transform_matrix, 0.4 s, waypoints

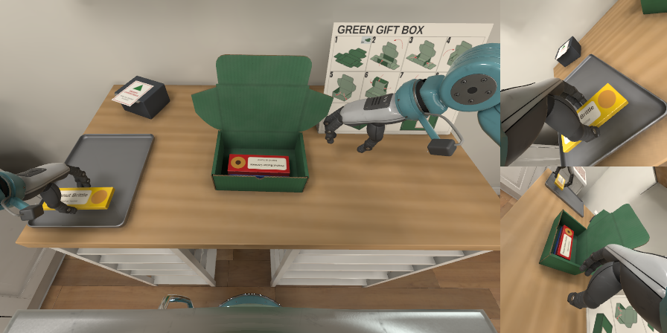R 451 -213 151, 13 -7 -99, 48 88 0, 50, tips 16 14 124, 21 79 125, 4 79 125. L 372 413 46, 0 0 -100, -100 -1 0, 50, tips 16 -14 124, 21 -79 126, 4 -79 125. Base. Head 0 54. Camera 128 0 511, 58 0 -81, 0 -100 0
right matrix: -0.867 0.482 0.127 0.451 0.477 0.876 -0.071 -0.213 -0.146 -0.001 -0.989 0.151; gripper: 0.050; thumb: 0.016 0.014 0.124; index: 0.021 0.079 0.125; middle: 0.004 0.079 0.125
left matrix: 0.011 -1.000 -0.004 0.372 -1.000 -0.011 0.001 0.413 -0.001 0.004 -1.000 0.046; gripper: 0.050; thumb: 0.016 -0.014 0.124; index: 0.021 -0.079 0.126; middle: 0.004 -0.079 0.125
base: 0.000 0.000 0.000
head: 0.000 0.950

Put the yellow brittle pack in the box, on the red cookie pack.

right matrix: -0.867 0.482 0.128 0.451 0.477 0.876 -0.071 -0.214 -0.146 -0.001 -0.989 0.151; middle: 0.004 0.080 0.125
left matrix: 0.003 -1.000 -0.002 0.383 -1.000 -0.003 0.002 0.368 -0.002 0.002 -1.000 0.115; gripper: 0.035; thumb: 0.016 -0.031 0.122; index: 0.020 -0.068 0.124; middle: 0.004 -0.072 0.124
